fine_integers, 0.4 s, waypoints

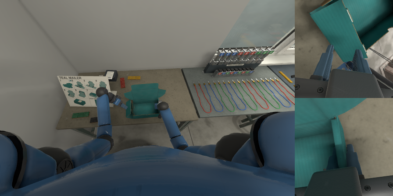R 524 -139 29, 51 1 -86, 3 -100 0, 14. L 482 163 126, -6 -48 -87, -59 -69 42, 40. Base. Camera 99 -5 858, 53 -4 -85, -7 -100 0
52436,-13862,2886,-30243,-397,-8231,1351,48225,16278,12571,25039,-8464,1368,3994,0,0,0

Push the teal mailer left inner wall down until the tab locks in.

52443,-13862,2868,-30270,-405,-8242,843,48363,17447,11350,24583,-5150,839,3994,0,0,-1
